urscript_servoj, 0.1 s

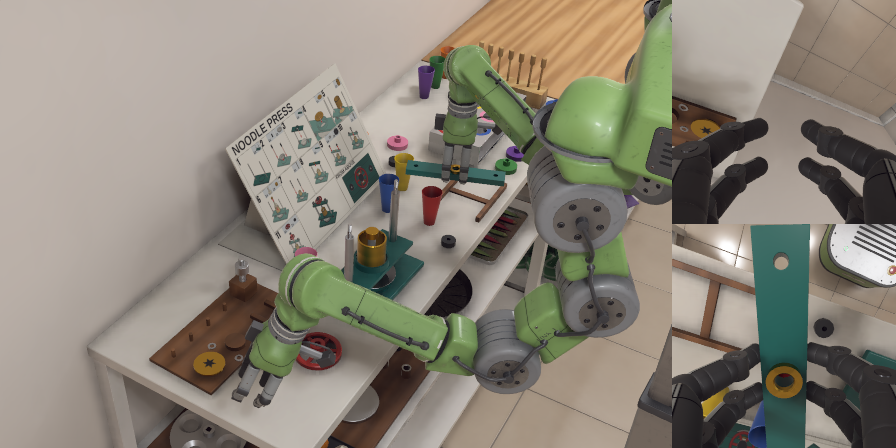R joints 15 -10 59 64 61 -149 -67, 483 -301 152, 0 -1 -100, -40 92 0, 30, tips 18 -23 146, 18 23 146, -18 23 146, -18 -23 146. L joints 31 -20 46 91 143 116 48, 461 416 149, 36 17 -92, -44 90 0, 26, tips 18 21 146, 18 -21 146, -18 -21 146, -18 21 147. Torso joints 778. Base. Camera -173 1118 1216, 44 -65 -62, -82 -57 1
servoj([0.2586, -0.1724, 1.0288, 1.1182, 1.0649, -2.6052, -1.1707]) # right
rq_move(195) # right
set_thumb([0.018, -0.023, 0.146]) # right
set_index([0.018, 0.023, 0.146]) # right
set_middle([-0.018, 0.023, 0.146]) # right
set_ring([-0.018, -0.023, 0.146]) # right
servoj([0.5332, -0.3427, 0.8057, 1.5922, 2.4984, 2.0231, 0.8311]) # left
rq_move(202) # left
set_thumb([0.018, 0.021, 0.146]) # left
set_index([0.018, -0.021, 0.146]) # left
set_middle([-0.018, -0.021, 0.146]) # left
set_ring([-0.018, 0.021, 0.147]) # left
set_torso([0.778])
set_base([0.000, 0.000, 0.0000])

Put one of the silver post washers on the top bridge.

servoj([0.2648, -0.1697, 1.0277, 1.1163, 1.0684, -2.6054, -1.1752]) # right
rq_move(224) # right
set_thumb([0.018, -0.003, 0.139]) # right
set_index([0.018, -0.006, 0.133]) # right
set_middle([-0.018, -0.006, 0.133]) # right
set_ring([-0.018, 0.007, 0.133]) # right
servoj([0.5264, -0.3460, 0.8074, 1.5958, 2.4919, 2.0248, 0.8353]) # left
set_base([0.004, -0.015, -0.0886])
